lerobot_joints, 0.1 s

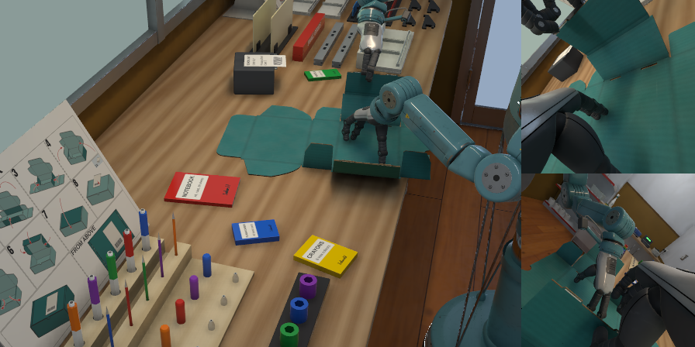R joints 72 43 -75 95 109 -54 -51, 467 -94 133, 1 21 -98, 3 98 21, 29, tips 16 17 107, 16 78 107, 6 43 75. L joints 30 14 -40 100 31 -71 -6, 459 23 14, 2 -2 -100, -64 77 -3, 96, tips 15 14 122, 21 -106 124, 4 -111 124. Torso joints 350. Base. Camera 471 1474 879, 14 -82 -55, -99 -17 1
{"right_j1.pos": 71.9, "right_j2.pos": 43.5, "right_j3.pos": -75.0, "right_j4.pos": 94.5, "right_j5.pos": 109.1, "right_j6.pos": -54.1, "right_j7.pos": -51.2, "right_grip.pos": 30, "right_thumb_x.pos": 15.6, "right_thumb_y.pos": 16.8, "right_thumb_z.pos": 106.6, "right_index_x.pos": 16.0, "right_index_y.pos": 77.8, "right_index_z.pos": 107.4, "right_middle_x.pos": 6.2, "right_middle_y.pos": 43.4, "right_middle_z.pos": 74.6, "left_j1.pos": 29.8, "left_j2.pos": 13.9, "left_j3.pos": -39.9, "left_j4.pos": 100.2, "left_j5.pos": 31.1, "left_j6.pos": -70.9, "left_j7.pos": -6.3, "left_grip.pos": 100, "left_thumb_x.pos": 15.2, "left_thumb_y.pos": 13.8, "left_thumb_z.pos": 121.8, "left_index_x.pos": 21.5, "left_index_y.pos": -105.8, "left_index_z.pos": 124.2, "left_middle_x.pos": 3.8, "left_middle_y.pos": -110.8, "left_middle_z.pos": 124.4, "t1.pos": 349.9, "forward.pos": 0.0, "left.pos": 0.0, "turn_left.pos": 0.0}

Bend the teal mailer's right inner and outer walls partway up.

{"right_j1.pos": 74.3, "right_j2.pos": 42.7, "right_j3.pos": -75.0, "right_j4.pos": 86.6, "right_j5.pos": 111.5, "right_j6.pos": -54.1, "right_j7.pos": -52.3, "right_grip.pos": 30, "right_thumb_x.pos": 15.5, "right_thumb_y.pos": 16.0, "right_thumb_z.pos": 106.6, "right_index_x.pos": 15.6, "right_index_y.pos": 77.5, "right_index_z.pos": 107.4, "right_middle_x.pos": 6.2, "right_middle_y.pos": 43.4, "right_middle_z.pos": 74.7, "left_j1.pos": 29.1, "left_j2.pos": 14.0, "left_j3.pos": -40.2, "left_j4.pos": 98.5, "left_j5.pos": 31.2, "left_j6.pos": -69.9, "left_j7.pos": -7.0, "left_grip.pos": 96, "left_thumb_x.pos": 15.2, "left_thumb_y.pos": 7.7, "left_thumb_z.pos": 123.1, "left_index_x.pos": 20.9, "left_index_y.pos": -106.7, "left_index_z.pos": 124.2, "left_middle_x.pos": 3.9, "left_middle_y.pos": -95.7, "left_middle_z.pos": 127.3, "t1.pos": 349.0, "forward.pos": -0.1, "left.pos": -0.1, "turn_left.pos": 0.0}
